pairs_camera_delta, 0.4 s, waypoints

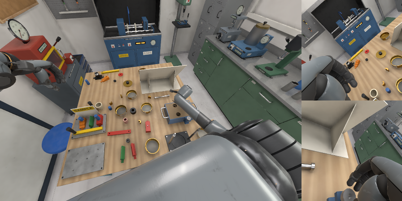R 252 -25 862, 0 59 81, 43 -73 53, 35, tips 17 21 123, 26 72 124, 6 73 124, -13 40 65. L -388 -70 422, 0 58 81, 13 81 -57, 26, tips 16 -25 124, 25 -68 124, 6 -68 125, -13 -40 67. Base. Head -22 54. Camera 1647, 0 -59 -81

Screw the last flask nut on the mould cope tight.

R: position x=-3 y=+0 z=-2 rotation rx=+0.7 ry=-26.6 rz=-36.0 grip=+1 thumb thumb_x=+0 thumb_y=+0 thumb_z=+0 index index_x=+0 index_y=+0 index_z=+0 middle middle_x=+0 middle_y=+0 middle_z=+0 ring ring_x=+0 ring_y=+0 ring_z=+1 | L: position x=+0 y=+0 z=+0 rotation rx=+0.0 ry=-0.1 rz=+0.0 grip=+1 thumb thumb_x=+0 thumb_y=+0 thumb_z=+0 index index_x=+0 index_y=+0 index_z=+0 middle middle_x=+0 middle_y=+0 middle_z=+0 ring ring_x=+0 ring_y=+0 ring_z=+0 | base forward=+0 left=+0 turn_left=+0.0
